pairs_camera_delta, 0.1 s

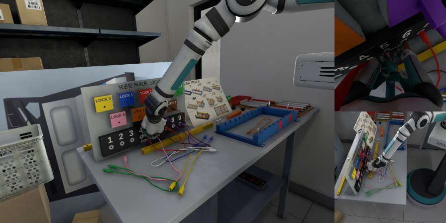R -72 109 840, -12 55 83, 69 65 -33, 24, tips 0 16 123, 12 0 145, -15 -20 76, 12 -15 98, -11 0 146. Base. Camera 386, -7 -96 -27

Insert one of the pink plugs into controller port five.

position x=-1 y=-1 z=+2 rotation rx=+0.0 ry=+0.1 rz=-0.1 grip=+7 thumb thumb_x=+0 thumb_y=+11 thumb_z=-18 index index_x=-15 index_y=+1 index_z=-9 middle middle_x=+2 middle_y=+3 middle_z=+16 ring ring_x=+1 ring_y=-2 ring_z=-4 little little_x=+16 little_y=+1 little_z=-9 | base forward=+0 left=+0 turn_left=+0.0
